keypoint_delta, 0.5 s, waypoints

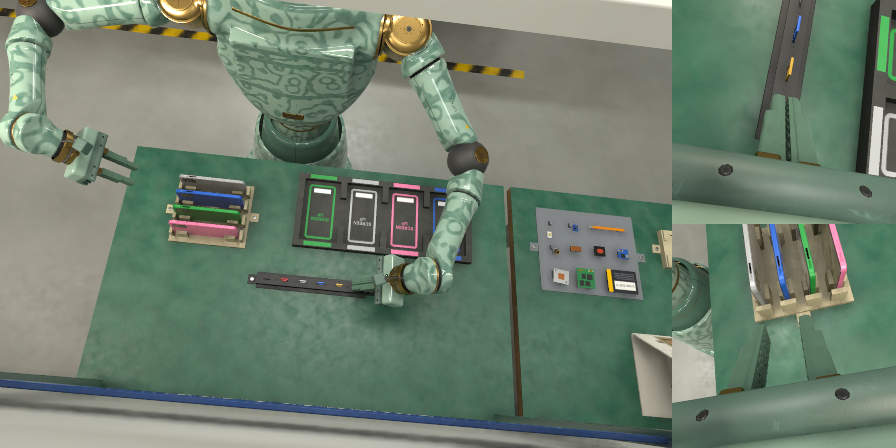R -393 984 472, 70 71 -6, -8 0 -100, 28. L 138 1087 247, -66 75 6, 8 0 100, 1. Base. Camera 1131, 7 94 35, 100 -8 0

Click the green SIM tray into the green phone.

R500500500 L499453500500500495500500504 B500500500
